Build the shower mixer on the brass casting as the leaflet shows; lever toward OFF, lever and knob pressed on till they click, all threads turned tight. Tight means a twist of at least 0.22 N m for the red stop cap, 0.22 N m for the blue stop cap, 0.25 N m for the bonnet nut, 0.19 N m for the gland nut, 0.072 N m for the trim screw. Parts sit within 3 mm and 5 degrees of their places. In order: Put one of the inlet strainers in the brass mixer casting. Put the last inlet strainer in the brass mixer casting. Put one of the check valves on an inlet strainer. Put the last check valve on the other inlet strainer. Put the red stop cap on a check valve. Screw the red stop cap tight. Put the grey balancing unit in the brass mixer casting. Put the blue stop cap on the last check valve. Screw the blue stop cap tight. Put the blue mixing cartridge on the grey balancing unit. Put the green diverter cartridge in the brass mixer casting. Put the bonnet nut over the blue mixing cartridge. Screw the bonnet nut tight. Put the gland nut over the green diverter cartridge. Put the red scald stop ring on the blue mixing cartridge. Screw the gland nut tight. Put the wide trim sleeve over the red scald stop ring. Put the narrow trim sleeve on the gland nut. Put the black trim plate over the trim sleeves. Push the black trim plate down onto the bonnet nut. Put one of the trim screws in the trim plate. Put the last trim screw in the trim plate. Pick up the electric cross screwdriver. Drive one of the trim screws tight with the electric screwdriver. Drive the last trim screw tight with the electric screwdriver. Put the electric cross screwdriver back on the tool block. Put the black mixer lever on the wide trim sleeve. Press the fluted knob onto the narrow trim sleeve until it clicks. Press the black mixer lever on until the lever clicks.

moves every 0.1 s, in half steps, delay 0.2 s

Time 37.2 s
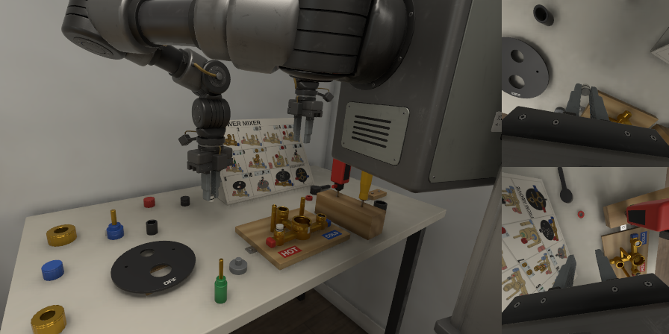C517 R544545468500600500554500416037e603458463 L477575414500600499568501574016e434479382

L520498500500512500500
L542496502500524500500
L572492504500540500500
L594490504500554500500
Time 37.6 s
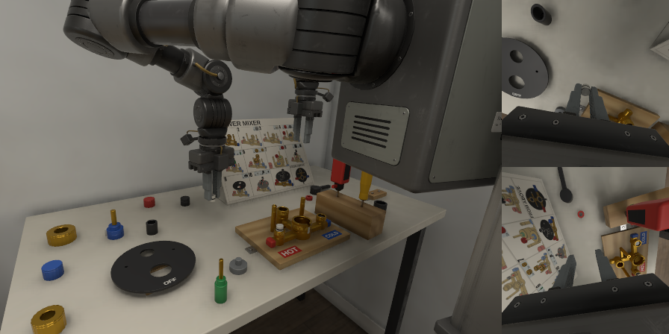C517 R544545467500600500554500416037e603458463 L479575414500600499571500570016e435479382

L609488504500564500500
L613488504500566500500e582486610
L615488505500566500500
L612488506500564500500
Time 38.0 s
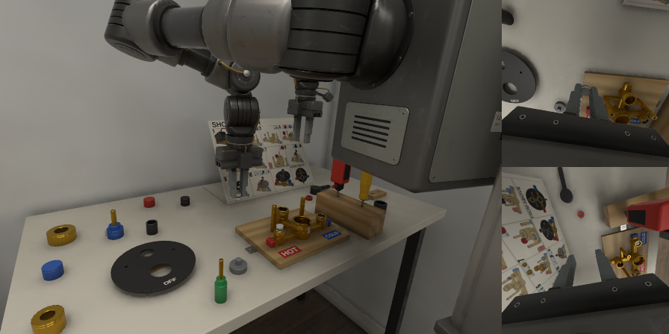C517 R544545468500600500554500416037e603458463 L498573415499600500592501539016e444478398

L612490506498566499500e609492591
L611488505498566499500e621470583
L612488506500566500500e627466575
L613490504501566498500e626478561
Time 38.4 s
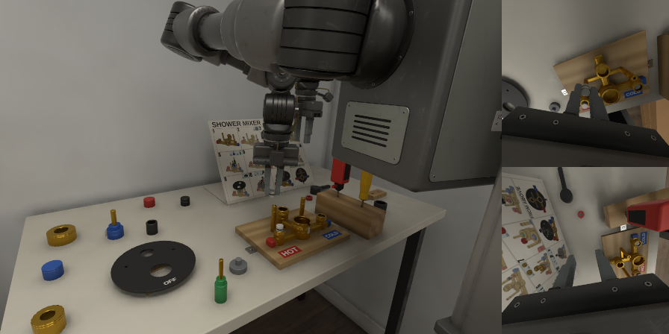C517 R544545468500600500554500416037e603458463 L518571416499600500600501501016e464476419

L611504503501564498500
L604516504500562500500
L581536503500548500500
L556550502501532498500
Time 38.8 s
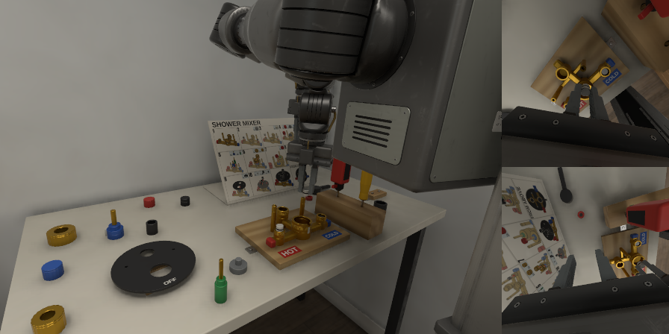C517 R544545467500600500554500416037e603458463 L543570417499600500587501451016e489472432

L526548500501516498500
L509536499
hold
L500506500
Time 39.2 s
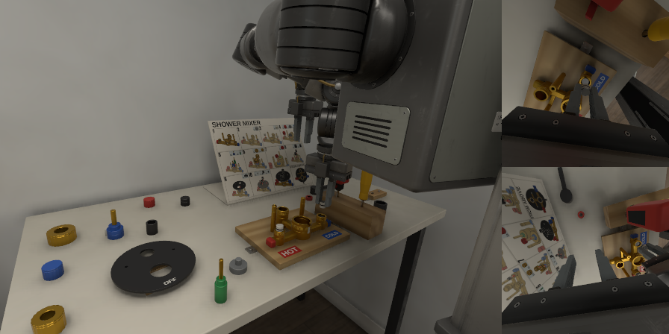C517 R544545468500600500554500416037e603458463 L553579417499600500575501434016e503481437

hold
L500500500
hold
L498506499
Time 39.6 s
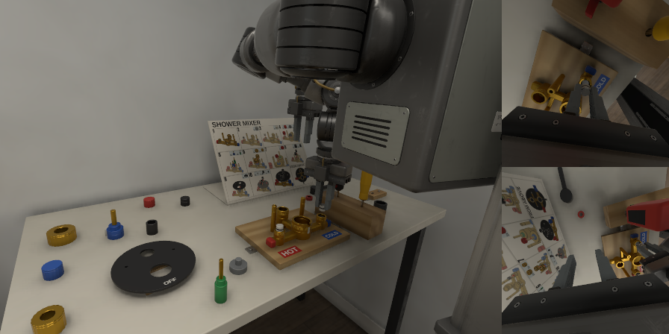C517 R544545467500600500554500416037e603458463 L553580417499600501576501434016e503483437

L498516499
L500520500
L500516500
L500512500
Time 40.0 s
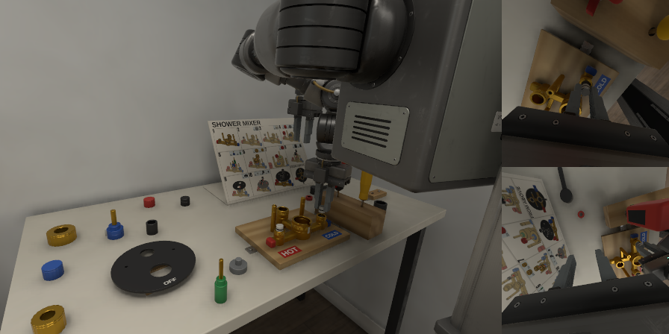C517 R544545467500600500554500416037e603458463 L552582417500600500576501435016e503485437

L501512498
L500510500
L500504500
hold
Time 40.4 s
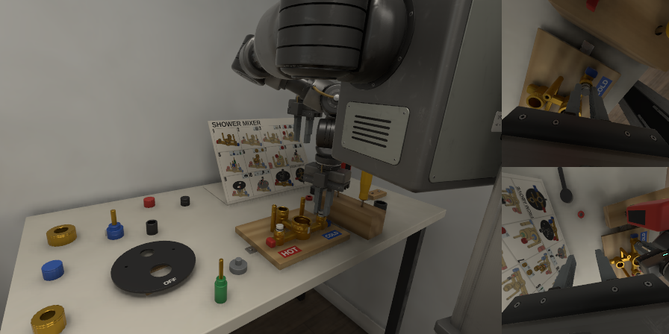C517 R544545468500600500554500416037e603458463 L553585417500600500576501435016e503488437

hold
L500500500500500500510
hold
hold
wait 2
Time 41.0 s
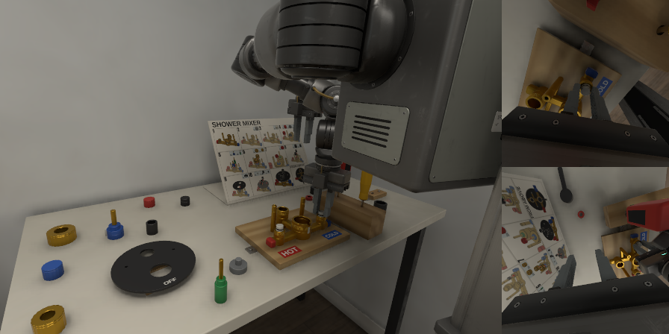C517 R544545468500600500554500416037e603458463 L552585417500600500576501435026e503488437

hold
L500488500
L500468500
L481450505500490500500
L450440512500474500500e442434482
L417446522500458500503
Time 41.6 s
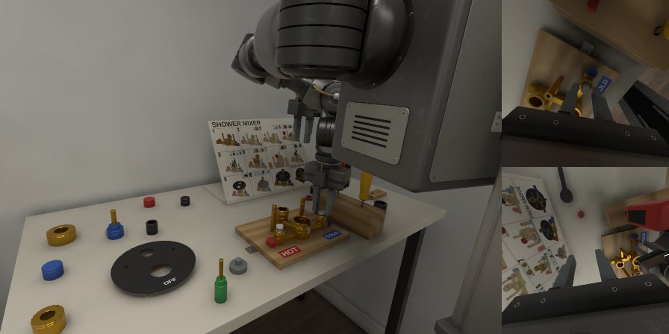C517 R544545468500600500554500416037e603458463 L552583418500600501576501435026e503486437

L395466528500446500500
L386490528498442499505
L383504531498440499500
L386508530500440500500
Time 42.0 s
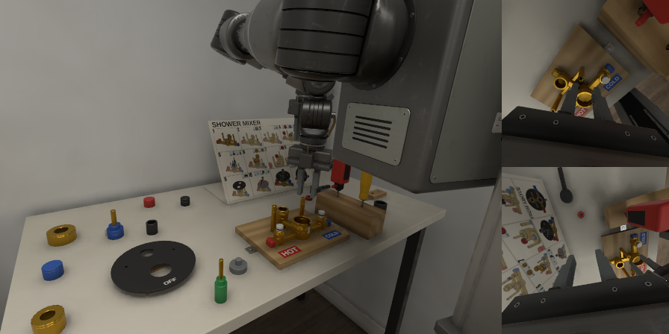C517 R544545467500600500554500416037e603458463 L539573421500600501589501455027e487475432

L386510530499440502500e402500433
L386510528499440502505
L387510531500442500500
L386512530502440501500
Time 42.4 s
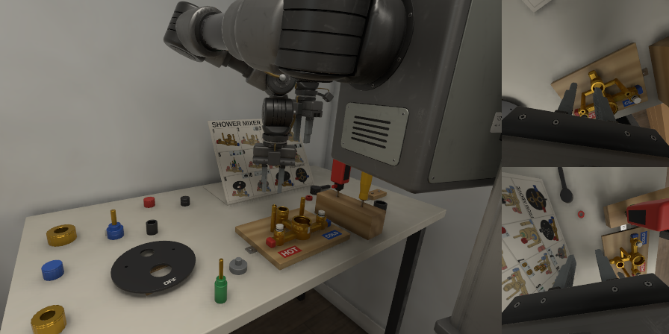C517 R544545468500600500554500416037e603458463 L515574427500600500600500496031e463476418

L386510530501442503500
L386510530499440502504
L387510531500442500500
L388510529500442500500e465506453
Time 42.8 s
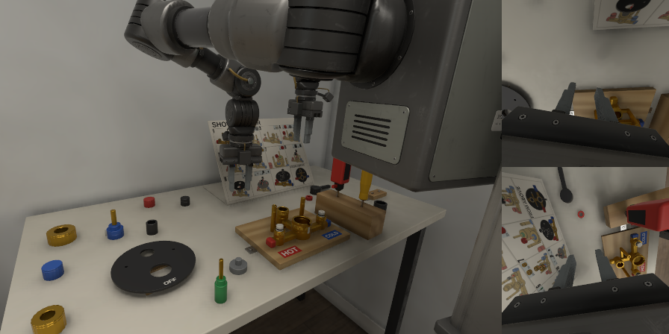C517 R544545467500600500554500416037e603458463 L493576433500600500593500536036e449477405

L386510530501440503500e474504463
L387508531501440503504e483506473
L387510531502442501500
L387510531500442500500
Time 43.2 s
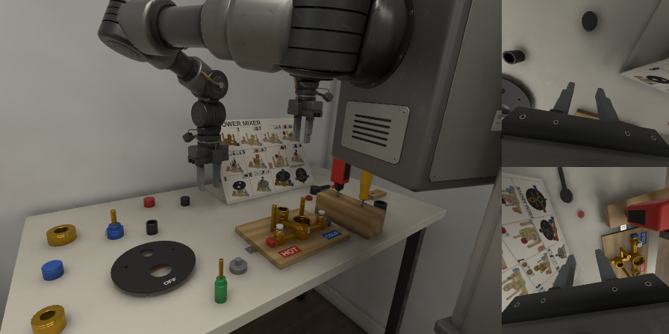C517 R544545467500600500554500416037e603458463 L473578438500600499575500567040e441479395

L387510531500442500500
L387510531499440502504
L387510531501440503500
L397516529501446503500
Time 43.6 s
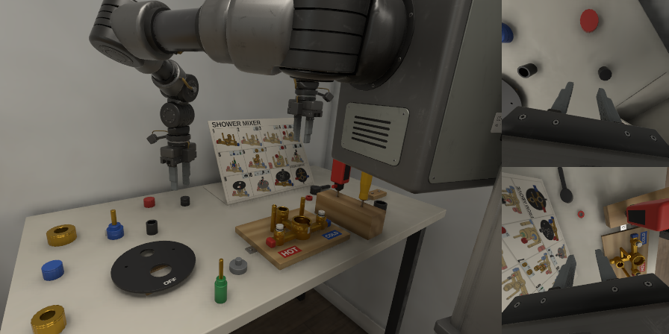C517 R544545467500600500554500416037e603458463 L447580445501600499537501593044e440482392

L409526525501454503500
L438534518499468502500
L470534509500484500500
L494526504
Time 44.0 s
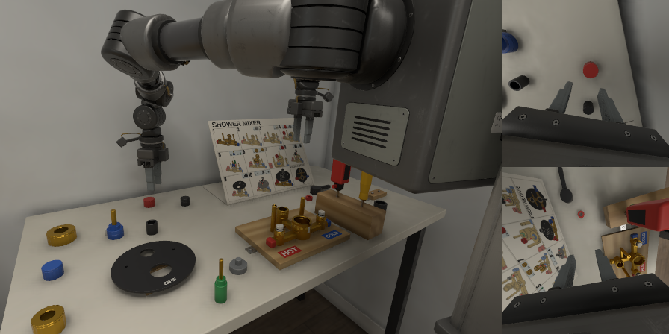C517 R544545467500600500554500416037e603458463 L426584451501600499500501600048e443488398

L502512501
hold
hold
hold
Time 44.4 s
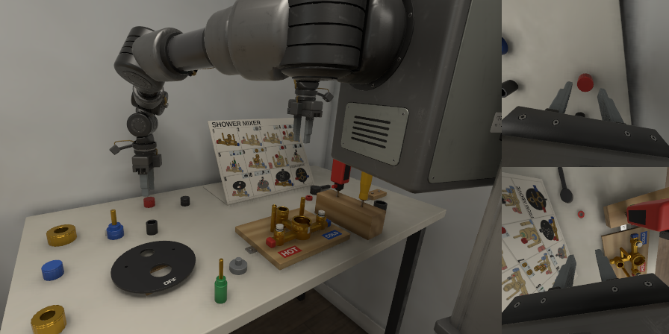C517 R544545468500600500554500416037e603458463 L422589452501600499493501600048e446493401

hold
hold
hold
L502500501
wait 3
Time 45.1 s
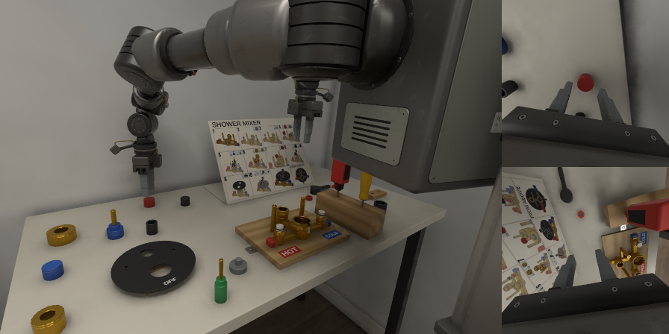C517 R544545467500600500554500416037e603458463 L422589452501600499493501600048e446493401

L501510498
L501522498
L501536498
L499540502
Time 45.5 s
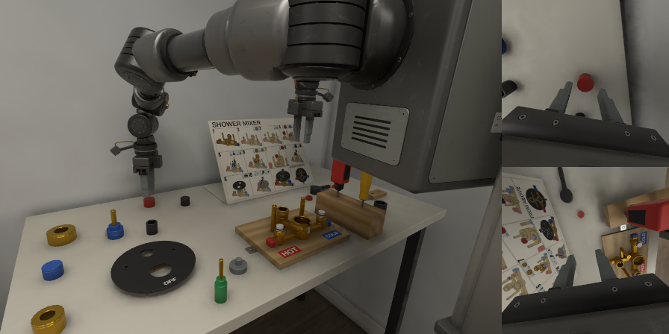C517 R544545467500600500554500416037e603458463 L423590452501600499493501600048e446493401

L500534500
L500522500
L500510500
hold
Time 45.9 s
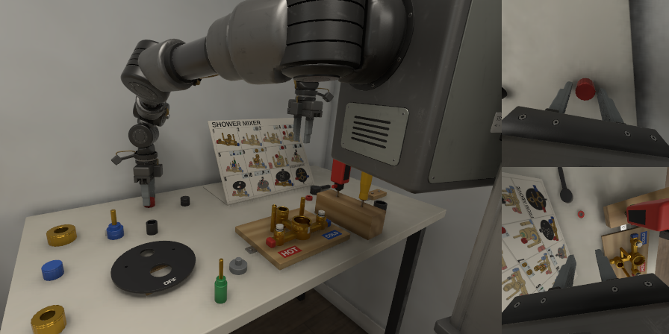C517 R544545468500600500554500416037e603458463 L423597452501600499493501600048e448499403

hold
L501500498500500500482
hold
hold
hold
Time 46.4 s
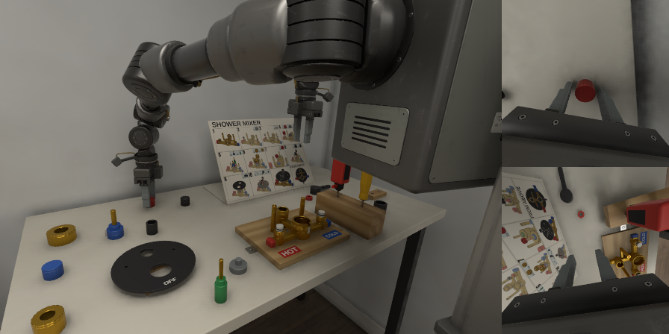C517 R544545468500600500554500416037e603458463 L423598452501600499493501600048e448500403

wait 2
L505482498500498500495
L515466495500494500500
L547460485500484500500e467456465
L583466472500476500500
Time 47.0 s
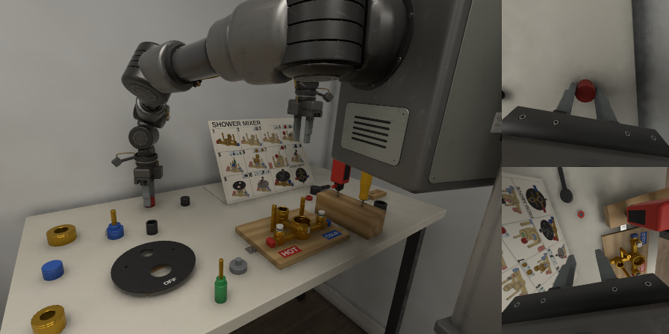C517 R544545468500600500554500416037e603458463 L423597452501600499493501600034e448499403

L605474466500470500500
L609480463500468500500
L610486464498466499500
L610486464499466497500
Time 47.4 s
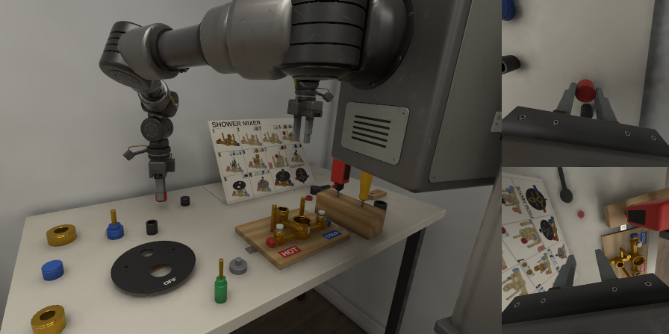C517 R544545467500600500554500416037e603458463 L436590447500600500478500598034e441492394

L610486464499468497500
L610486464500468500500e504500506
L611486462498466499500e511498520
L610486464499466497500e516496528
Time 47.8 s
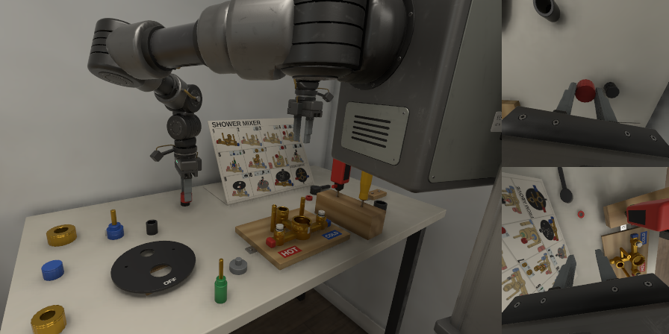C517 R544545468500600500554500416037e603458463 L458587440500600500457500590034e438492389

L610488464499466497500e521488537
L605484466500468500500e530488547
L596486468498472499500e535486551
L583488472498476499500e534480549
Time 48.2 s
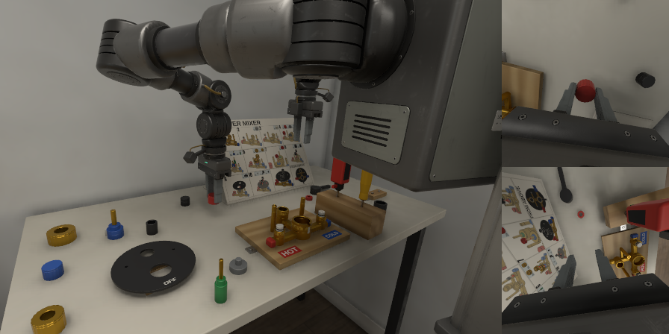C517 R544545467500600500554500416037e603458463 L480585433500600500437500578034e441491394

L560492482498482499500e531480541
L540494486500486500500e523490529
L520498493
L508500497
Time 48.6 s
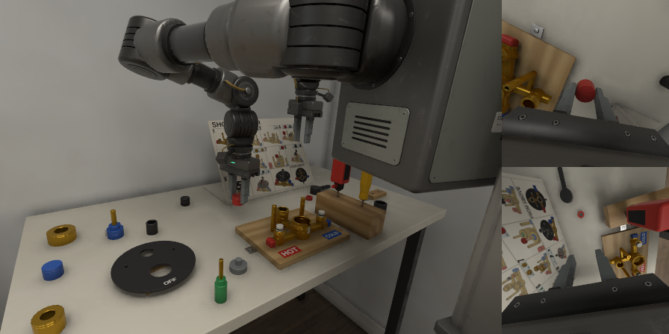C517 R544545467500600500554500416037e603458463 L496582428500600500425500566034e447487404

hold
hold
hold
R500496500 L501496498
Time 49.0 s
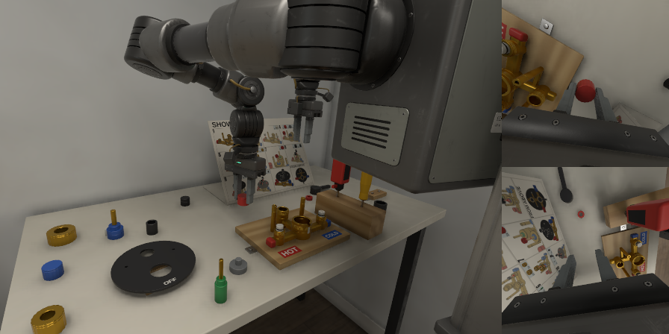C517 R544545467500600500554500416037e603458463 L499582427500600500423500564034e449487405

R500486500e500486500 L501486498e499486497
R500472500e500472500 L500472500e498472499
R501458498e500458500 L500458500e498458499
R501446498e501450498 L501446498e499450497
